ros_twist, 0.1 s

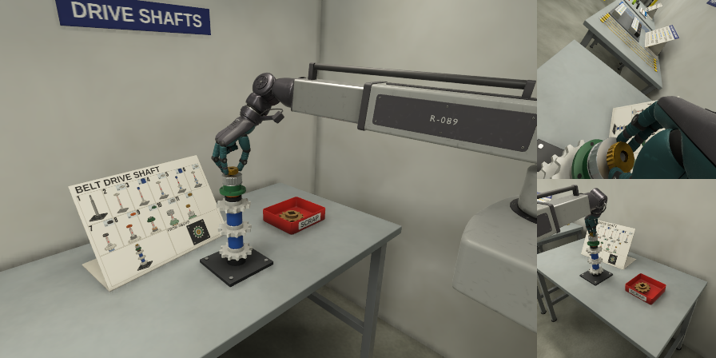R 670 310 304, 10 -1 -99, 9 100 0, 28, tips 14 26 121, 24 69 123, 5 69 123, -8 29 67, -17 30 58. Base. Camera -81 680 560, 79 -51 -33, -55 -84 -1

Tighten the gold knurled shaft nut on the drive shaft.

twist: {linear: {x: -0.001, y: 0.003, z: 0.000}, angular: {x: 0.00, y: -0.08, z: -2.00}}
gripper: {position: 0.013}
thumb: {thumb_x: 0.000, thumb_y: 0.000, thumb_z: 0.000}
index: {index_x: 0.000, index_y: 0.000, index_z: 0.000}
middle: {middle_x: 0.000, middle_y: 0.000, middle_z: 0.000}
ring: {ring_x: 0.000, ring_y: 0.000, ring_z: 0.000}
little: {little_x: 0.000, little_y: 0.000, little_z: 0.000}
cmd_vel: {linear: {x: 0.000, y: 0.000}, angular: {z: 0.00}}
